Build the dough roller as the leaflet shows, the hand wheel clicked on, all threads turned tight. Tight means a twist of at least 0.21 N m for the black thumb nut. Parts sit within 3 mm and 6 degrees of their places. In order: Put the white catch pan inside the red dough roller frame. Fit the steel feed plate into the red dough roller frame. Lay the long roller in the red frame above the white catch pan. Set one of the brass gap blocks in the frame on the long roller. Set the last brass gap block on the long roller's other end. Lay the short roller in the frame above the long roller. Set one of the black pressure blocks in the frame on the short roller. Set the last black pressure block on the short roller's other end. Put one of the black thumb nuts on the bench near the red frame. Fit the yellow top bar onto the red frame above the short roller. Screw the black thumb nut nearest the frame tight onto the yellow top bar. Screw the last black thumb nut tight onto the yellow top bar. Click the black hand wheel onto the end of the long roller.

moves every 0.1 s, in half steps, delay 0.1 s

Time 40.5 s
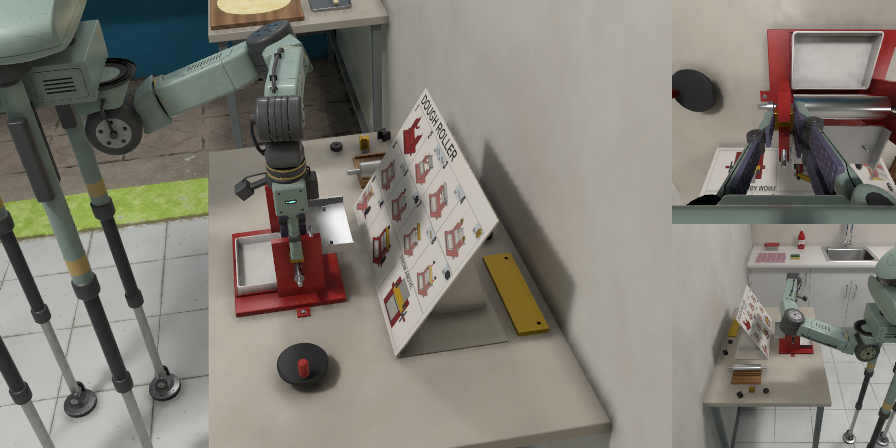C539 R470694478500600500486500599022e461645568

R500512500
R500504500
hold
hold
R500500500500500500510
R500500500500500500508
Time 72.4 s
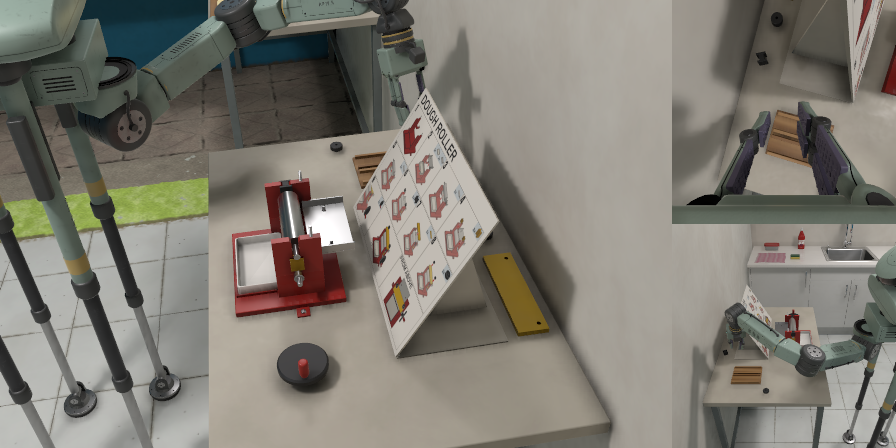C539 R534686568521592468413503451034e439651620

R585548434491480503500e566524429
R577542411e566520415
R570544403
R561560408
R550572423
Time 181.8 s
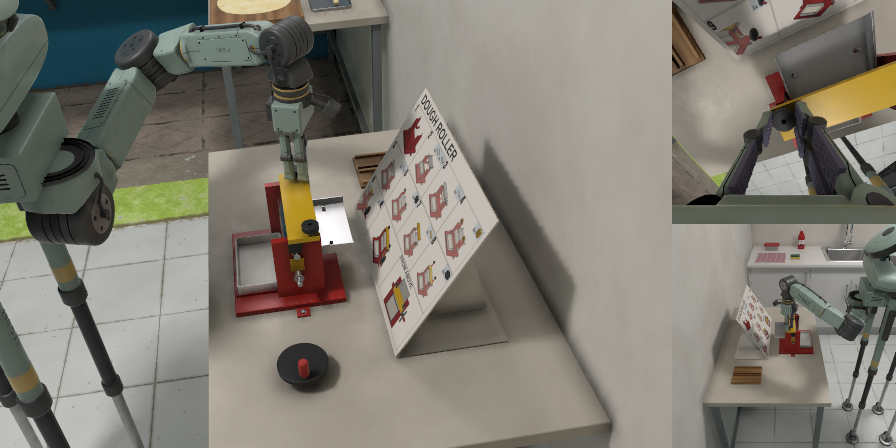C539 R471680522500600501476500403027e397645566

hold
R500502500500500500510
hold
R500500500
hold
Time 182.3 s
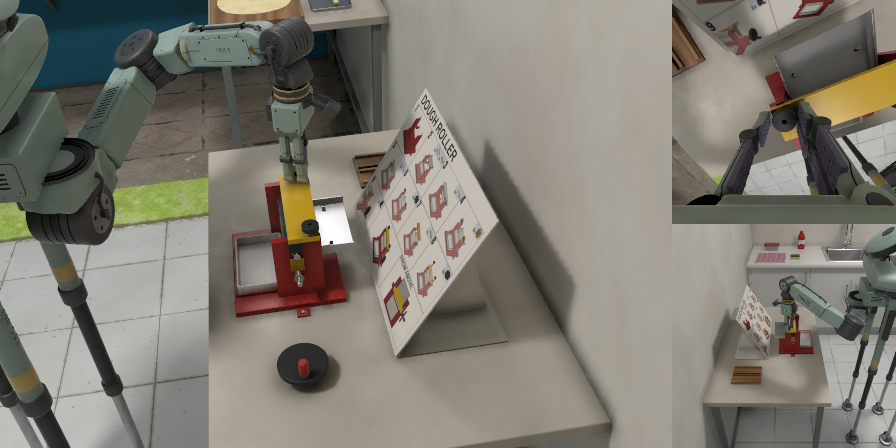C539 R471680522500600501476500403038e397645566

R500500500500490500500
R500500500500450500500e491478495
R500500500500406500500e481458489
R500498500500378500500e476446484
R500500500500374500500e484464487
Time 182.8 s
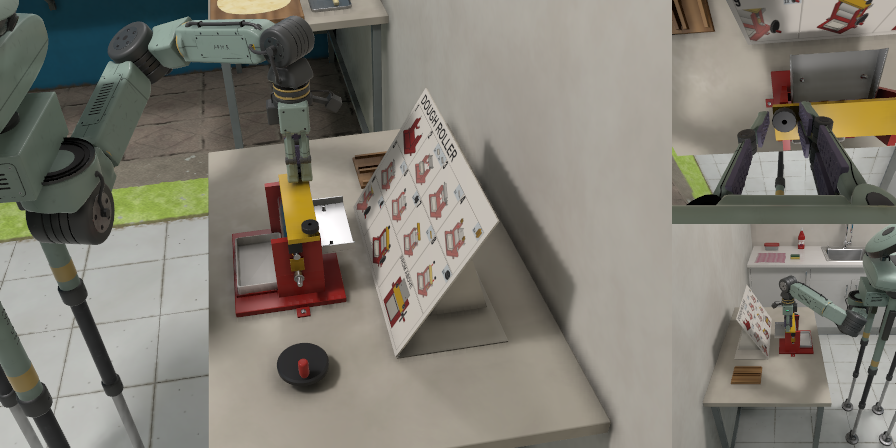C539 R471680522499600500530501405038e394638564

R500500502500374500500e489478492
R500500500500372500500e496496499
R500500500500374500500e500502502
R500500498500372500500e500502500
R500500500500374500500e498500500
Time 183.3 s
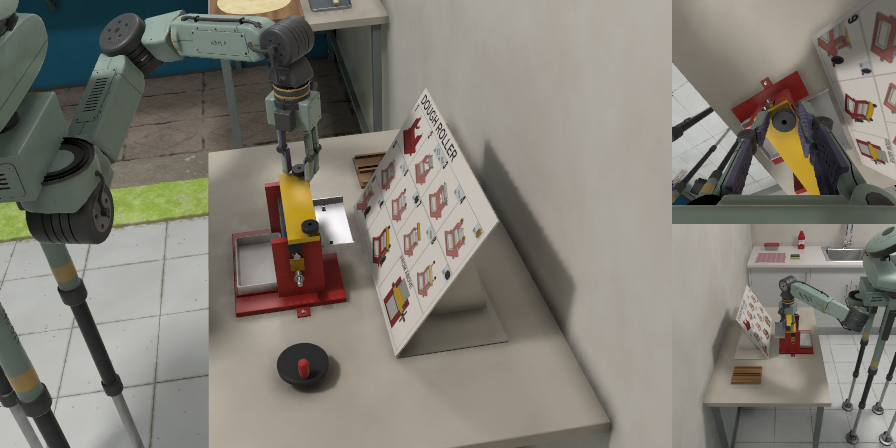C539 R471680522499600499599501484038e392636563

R500500500502372500500e498498500
R500500500500374500500e500500500
R500500500500372500500e500502502
R500500500500374500500e498500500
R500500500500374500500e500500500
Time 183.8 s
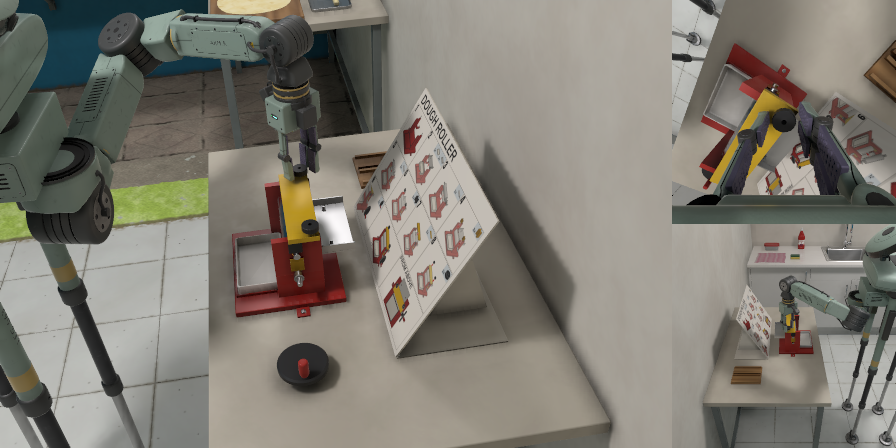C539 R471680522500600499558500581038e392635563

R500500500500372500500e502506502
R500500500500374500500e498498500
R500502498500372500500e498500500
R500500498500372500500e500500500
R500500500500372500500e500502502
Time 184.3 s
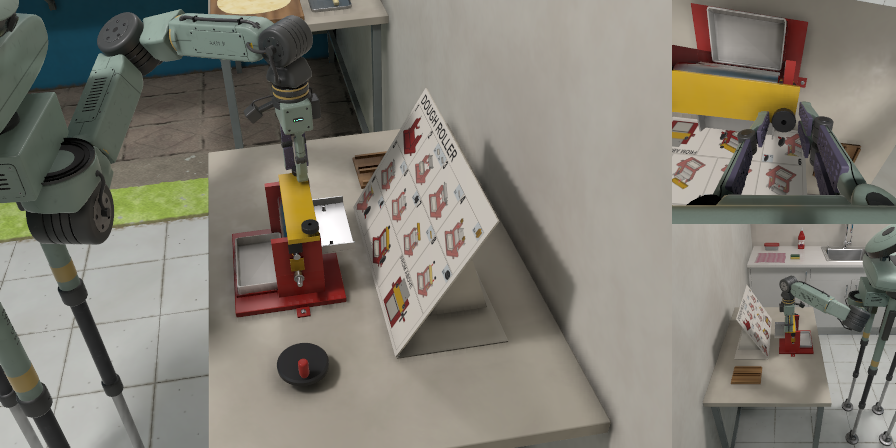C539 R471680521500600500453500588038e392636563

R500500502500372500500e502504502
R500500500500376500500e500500500
R502500500500374500500e498496498
R500500500500374500500e500500500
R500500500500378500500e498494498
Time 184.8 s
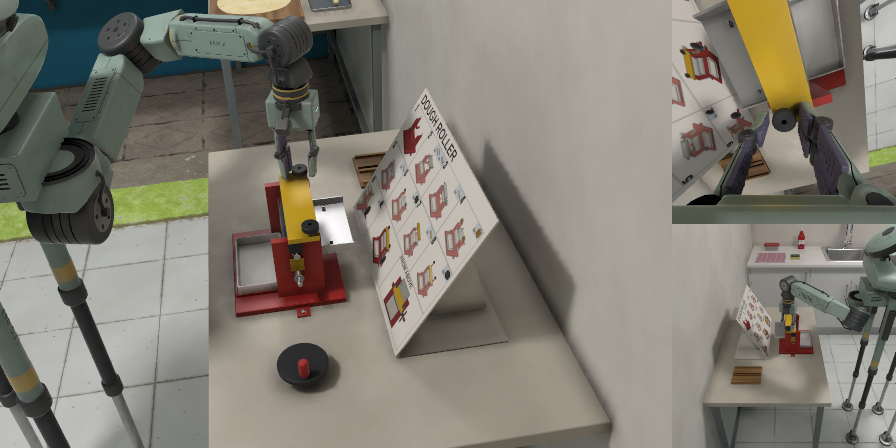C539 R471680522500600500400500496038e392635563

R500500500500400500500e500502502
R500500500500430500487e502504502
R500500500500462500500
hold
hold
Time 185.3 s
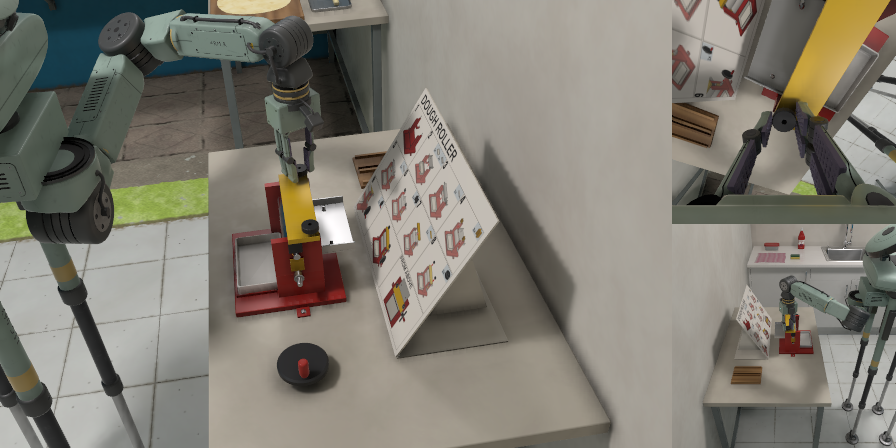C539 R471680522500600501417500444028e392635563

R500500500500508500500
R500500500500550500500
R500500500500596500500
R500500500500620500500e522554516
R500500500498624500500e509526507
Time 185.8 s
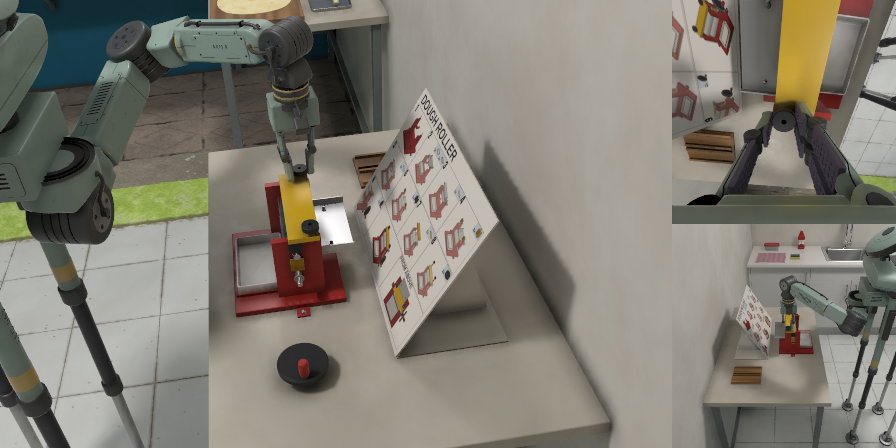C539 R471680522500600501400500496027e395643566

R500500500498626500500e501512504
R500500500500626500500e498500502
R500500500500628500500e500500500
R500500500500628500500e500502500
R500500500500628500500e498498500
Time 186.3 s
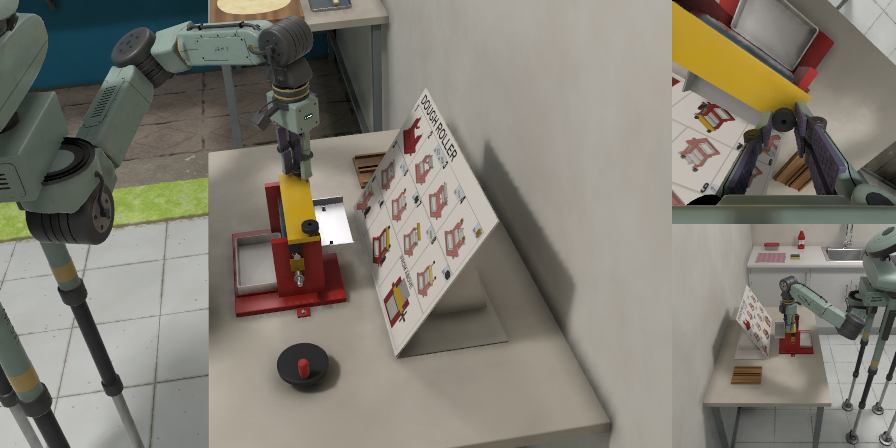C539 R471680522500600499453501588027e396644566

R498500500500624500500e500504502
R498500500500624500500e500498500
R498500500500628500500e498494498
R498500500500628500500e500500500
R498500500500626500500e498496500
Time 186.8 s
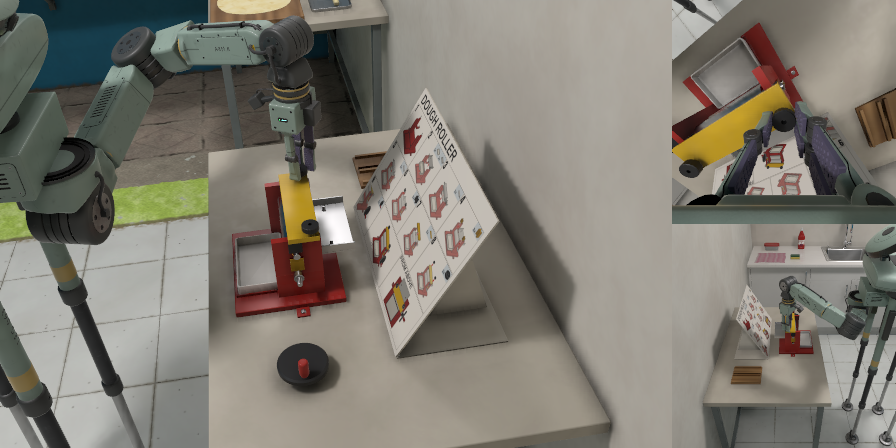C539 R471681522500600499558500582027e396644566

R498500502500626500500e502502500
R498500502500624500500e498498500
R500500502500626500500e502500498
R500500502500626500500e502502500
R500500502500626500500e502498498
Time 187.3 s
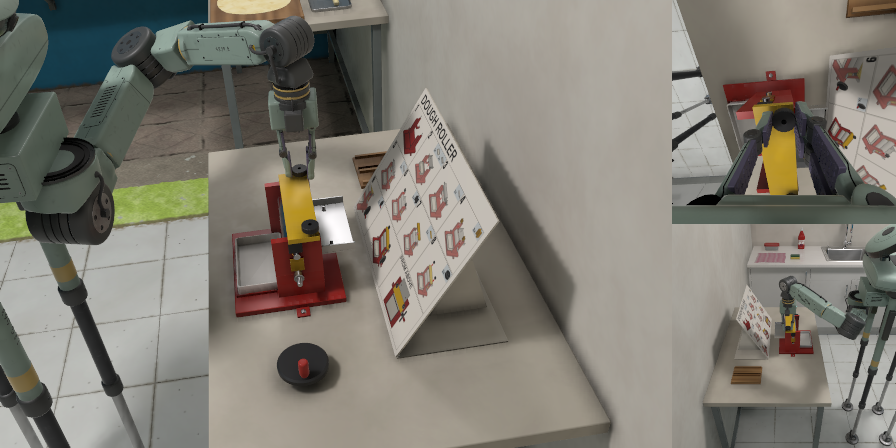C539 R471681521500600500599500486027e396644566

R500500502500628500500e502502500
R500500502500628500500e498496500
R500500502500626500500e502502500
R500500502500626500500e500500500
R500500502500624500500e508518503
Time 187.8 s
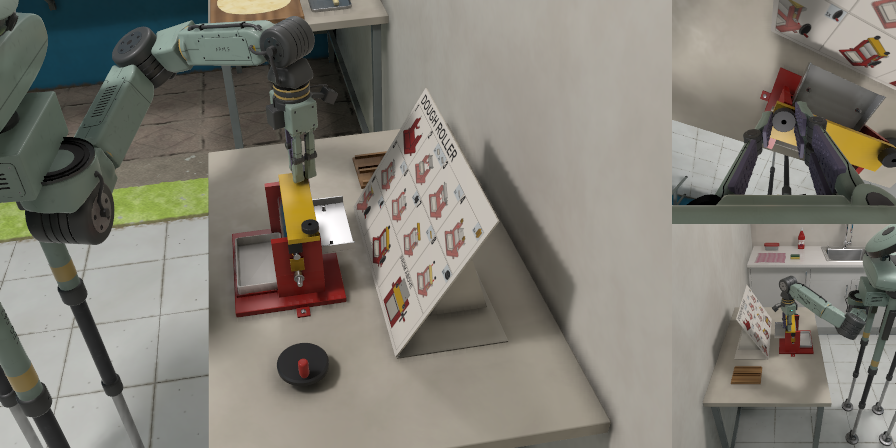C539 R471681522499600500529500404027e396644566

R500500502500604498500e507522505
R500500500500582498500e500502500
R502500500500544500500
Re496488497
hold
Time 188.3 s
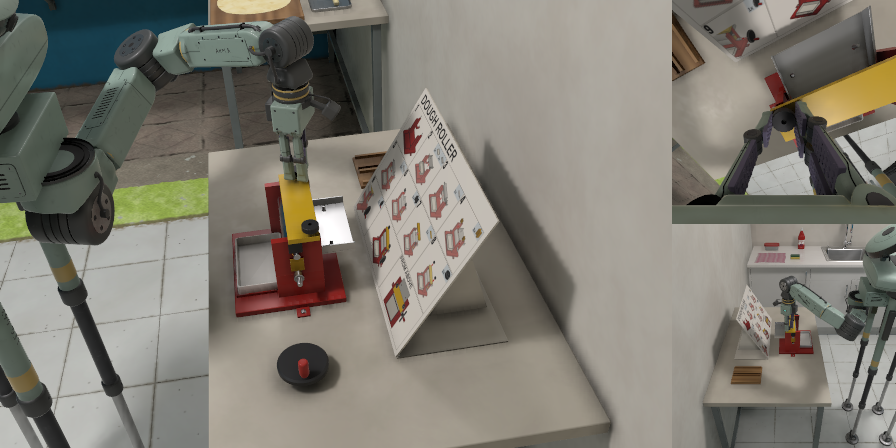C539 R471681522500600500471500404027e397645566

hold
R500500502500500498510
hold
R500500500
hold
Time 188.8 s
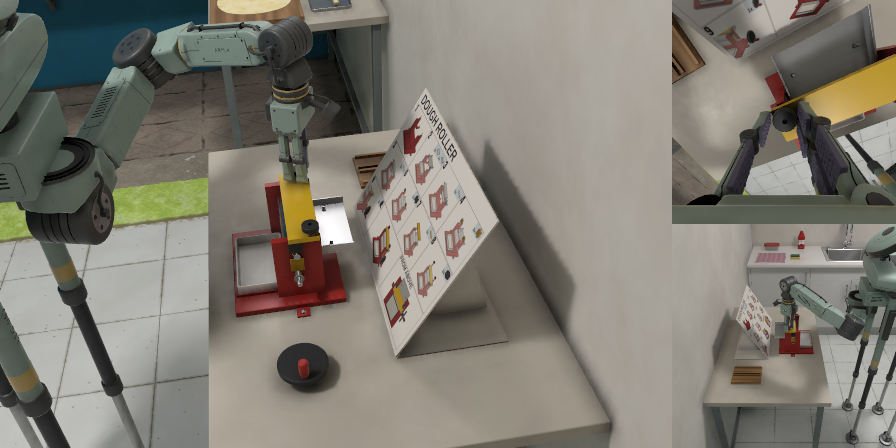C539 R471681522500600500471500404038e396644566

R500500498500492500500
R500500500500450500500e493478493
R500500500500406502500e484458487
R500500500500380500500e478446483
R500500500500376500500e486464488
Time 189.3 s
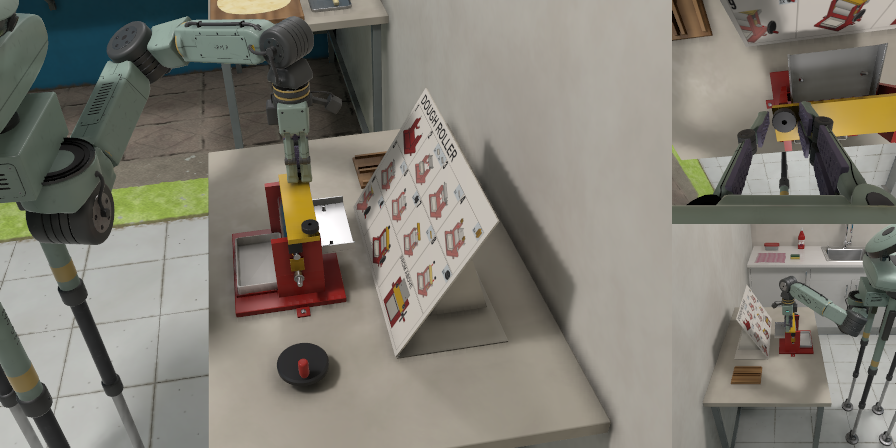C539 R471681522500600500526501403038e393637564

R500500502500376500500e493484495
R500500500500372500500e500502500
R500500500500372500500e500500500
R498500498500374500500e498498500
R498500500500376500500e500502502
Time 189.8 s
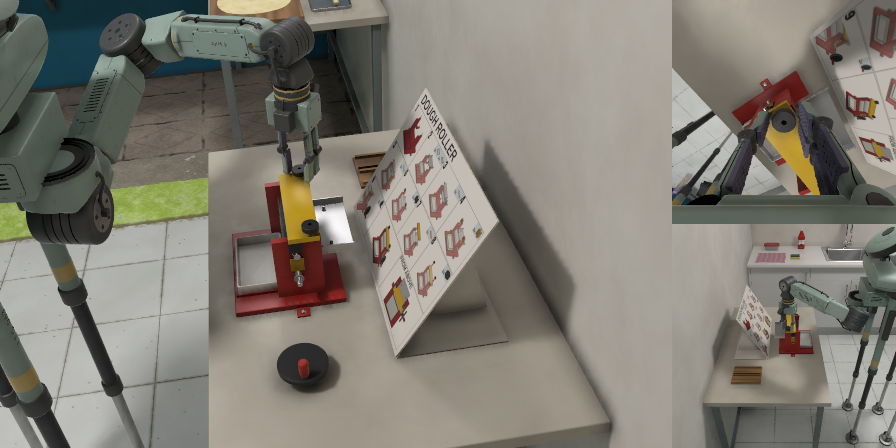C539 R471681522499600500598501481038e392635563

R500500500500376500500e498500500
R502500500500372500500e498498500
R500500500500370500500e502504500
R500500500500374500500e498498500
R500500500500374500500e498498500
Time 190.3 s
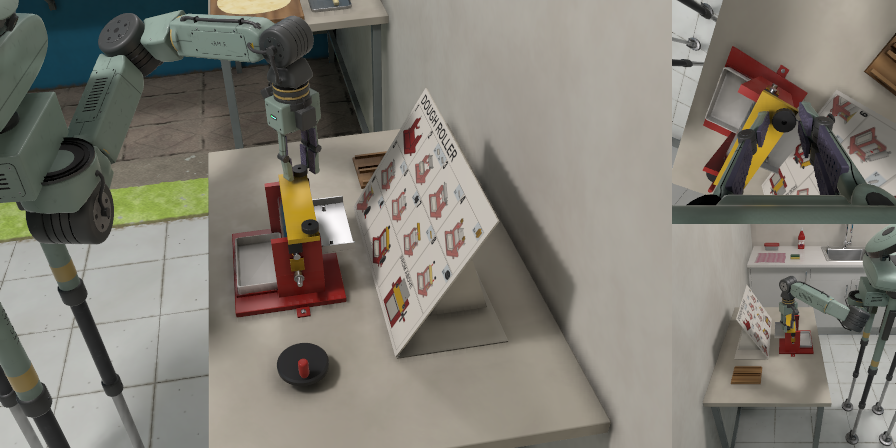C539 R471681522500600499562501579038e392636563

R500498500500372500500e502504502
R500500498500372500500e502506502
R500500500500374500500e500502500
R500500500500374500500e498500500
R500500500500372500500e498496500
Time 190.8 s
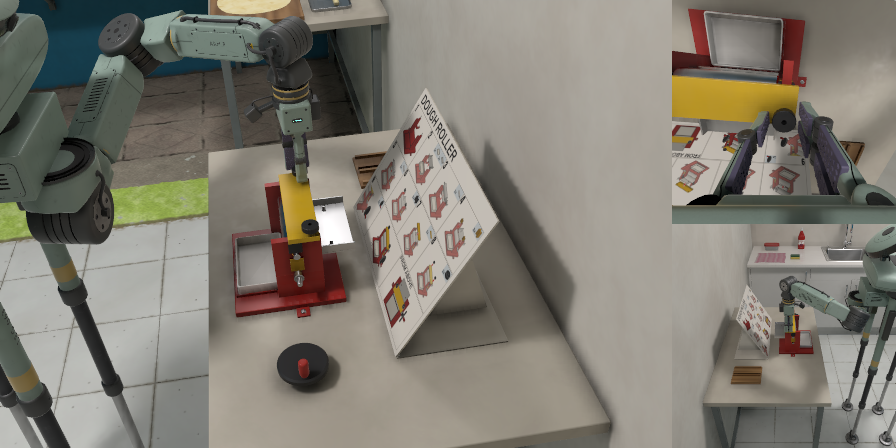C539 R471681522500600500456500590038e392636564

R502500500500376500500e500500500
R502500500500374500500e500498500
R500500500500374500500e498498500
R500500500500374500500e500502502
R500500500500378500500e502508502
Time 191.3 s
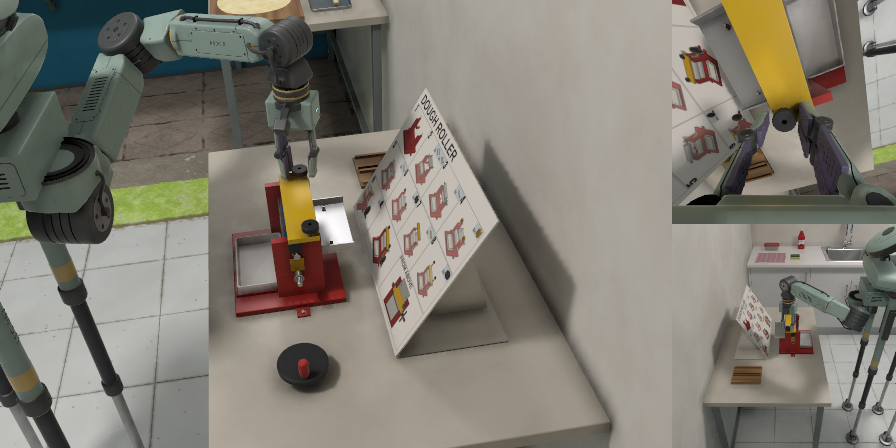C539 R471681522500600500400500500038e392635563

R502500500500398500500e504508503
R500500500500420500487
R500500500500454500500
hold
R500500500
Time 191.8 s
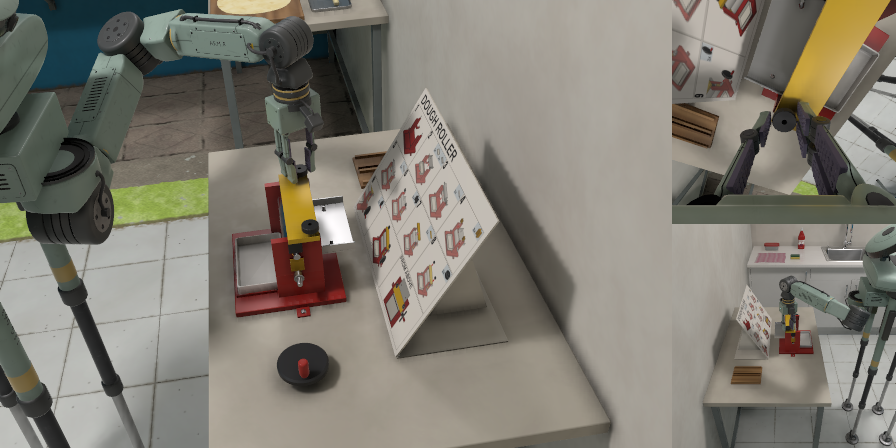C539 R471681522500600500417500444028e392635563

hold
hold
R500500500500508500496
R500500500500550500500
R500500500500596500500
R500500500500620500500e522552517
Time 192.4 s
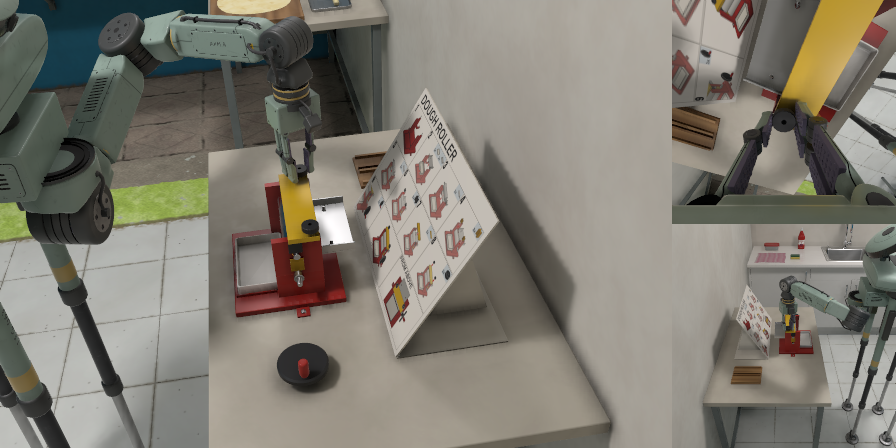C539 R471681521500600500406500465028e394640565

R500500500500624500500e511530510
R500500500500626500500e505516505
R500500500500626500500e498500500
R500500500500624500500e500504502
R500500500500628500500e500500500
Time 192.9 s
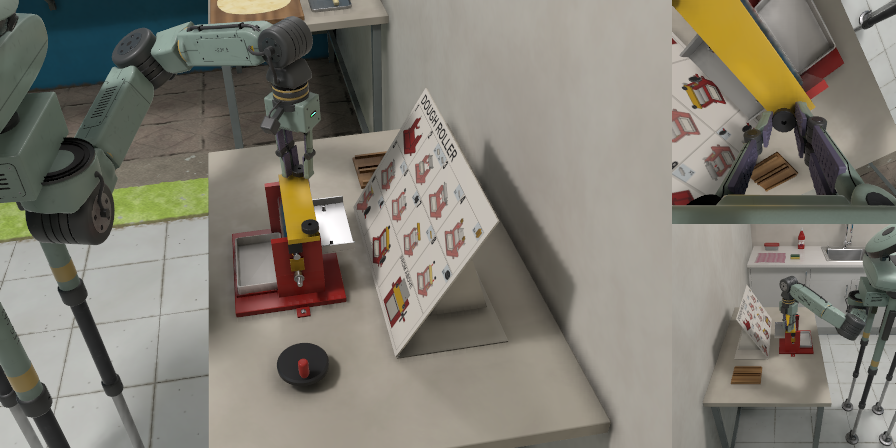C539 R471681522501600500426500567027e396644566

R500500500500626500500e500500500
R500500500500626500500e500502500
R500500500500624500500e500498500
R500500500500626500500e504504501
R500500500500626500500e498496500
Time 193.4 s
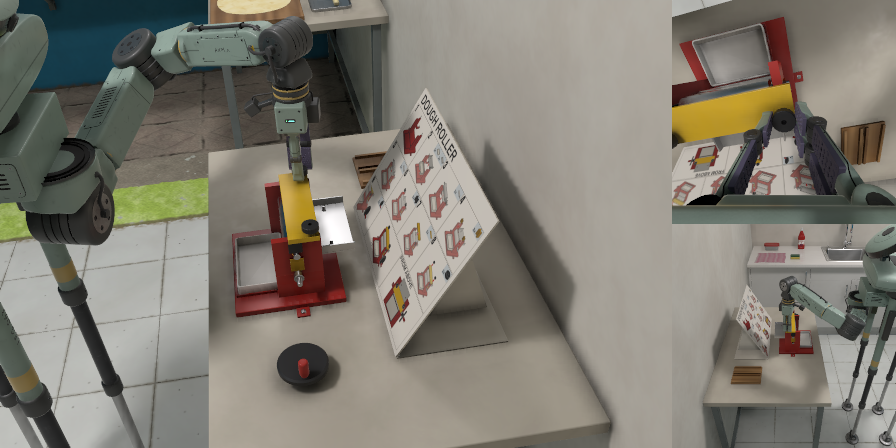C539 R471681522500600499527500596027e396644566

R500502500500628500500e496492497
R500502500500624500500e500500500
R500502500500628500500e500496498
R500502500500628500500e502502500
R500502500500626500500e500498500
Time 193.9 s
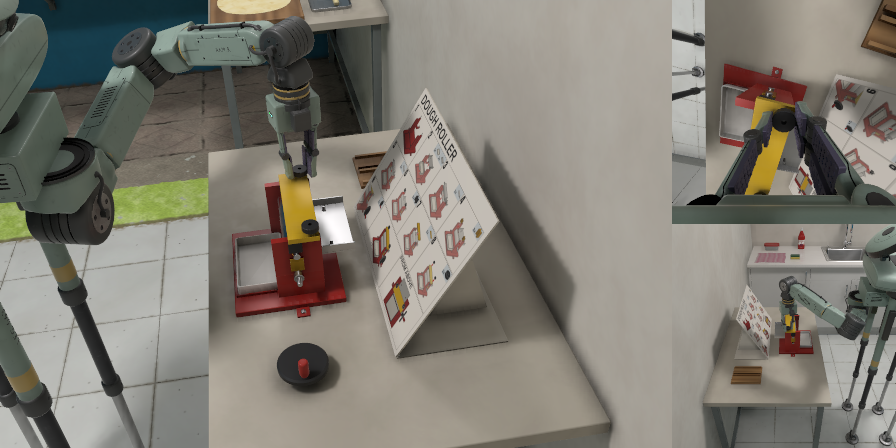C539 R471681522500600500598500518027e396643566

R500502500500626500500e500500500
R500502500500628500500e502502500
R500502500500626500500e500500500
R500502500500626500500e502506502
R500502502500628500500e498498500
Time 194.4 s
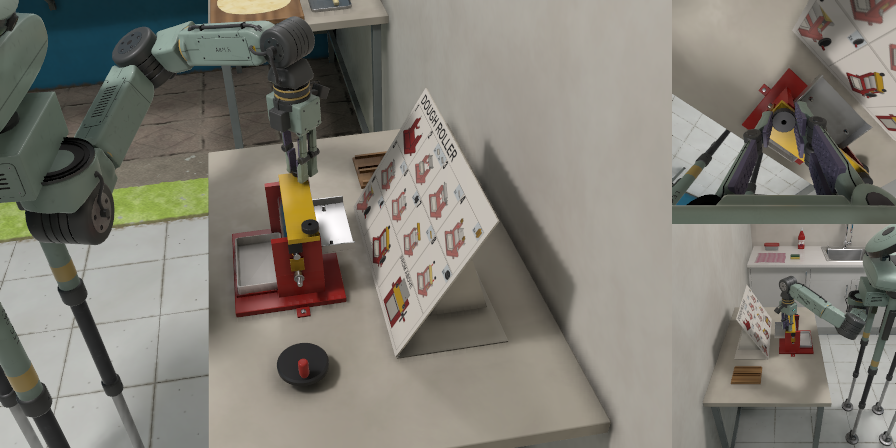C539 R471681522500600500560500420027e396644566

R500502502500624500500e504512503
R500502500500606500500
R500502500500580500500e513530506
R500502500500546500500
hold
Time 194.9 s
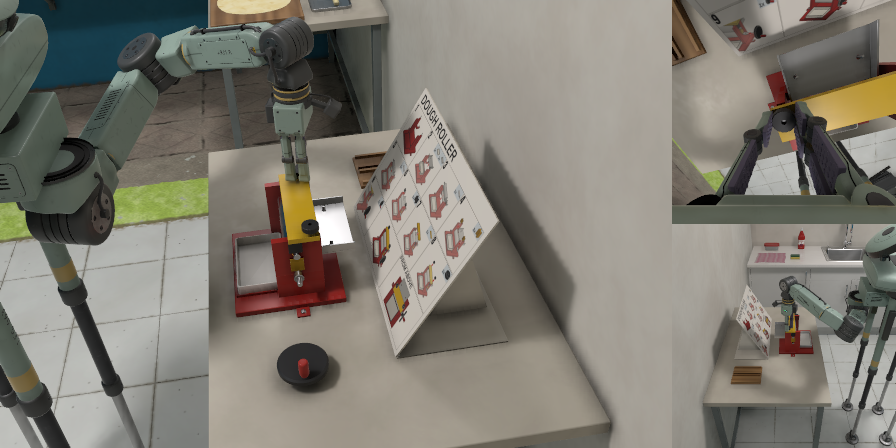C539 R471681522500600500479500402027e398647567

hold
hold
R500502502500498500510
hold
hold
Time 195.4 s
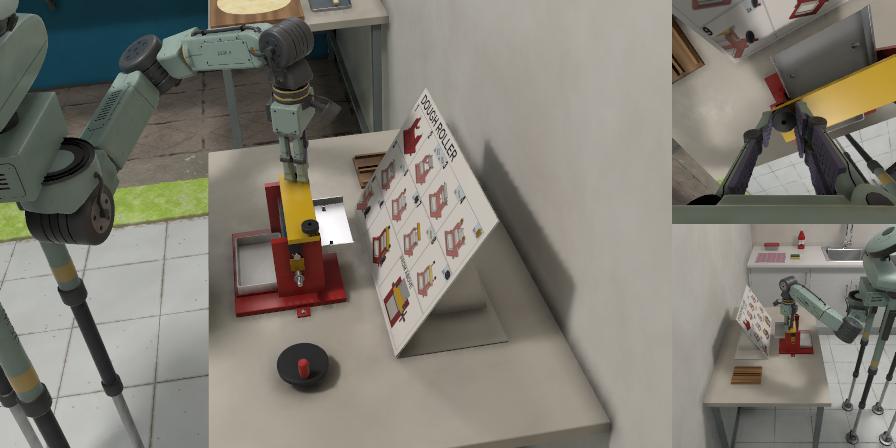C539 R471681522500600501471500404032e398648567

R500500500500500500500
R500498498
hold
R500500500500474500500
R500500500500426500500e487470494
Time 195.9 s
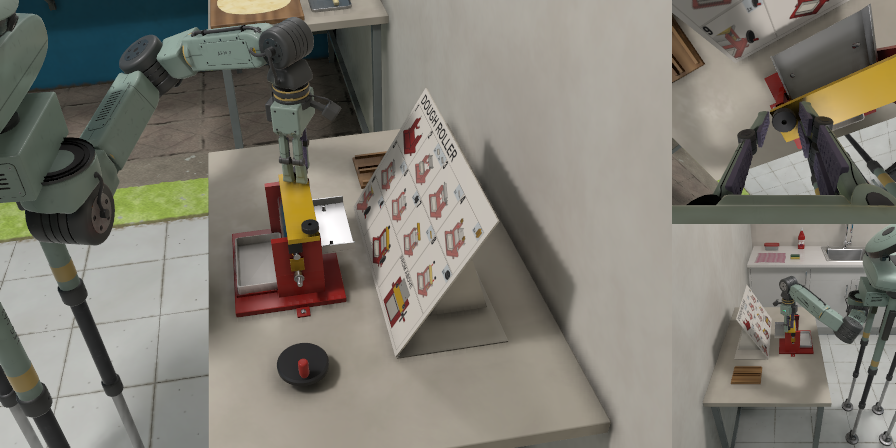C539 R471681522500600501477500403038e398648567

R500500500500388500500e477452488
R500498500500374500500e474444486
R500500502500376500500e476448484
R500500500500374500500e485466490
R500500500500372500500
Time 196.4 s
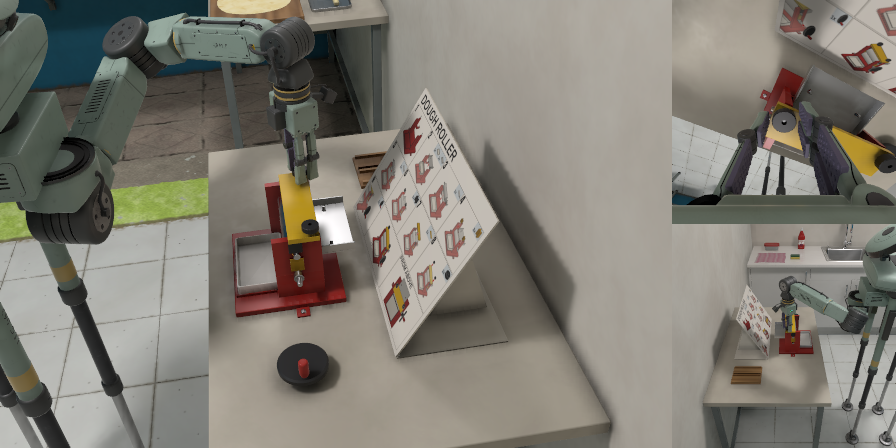C539 R471681522499600500572501431037e393636563

R498500500500372500500e496496499
R500500500500372500500e500506502
R500500500500372500500e502508502
R500500500500374500500e502506502
R500498500500372500500e498498500
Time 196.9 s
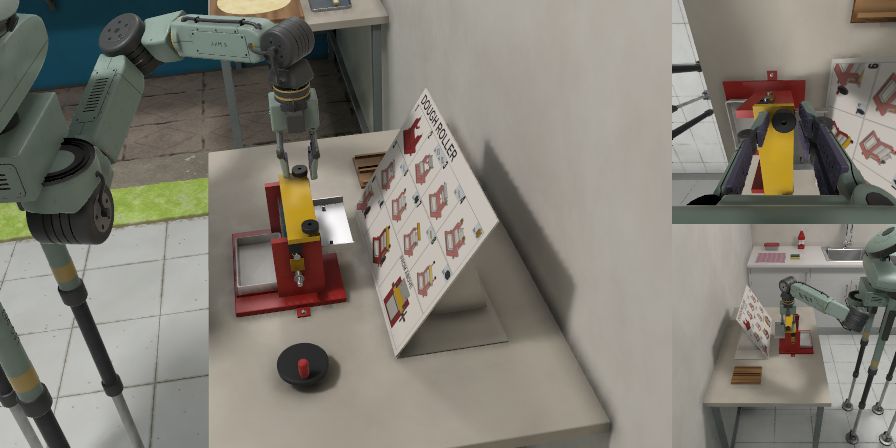C539 R471681522499600500597501524037e392636563

R500500498500374500500e498498500
R500500500500374500500e500504502
R500500500500374500500e498500500
R500502500500374500500e498498500
R500500500500372500500e504504501
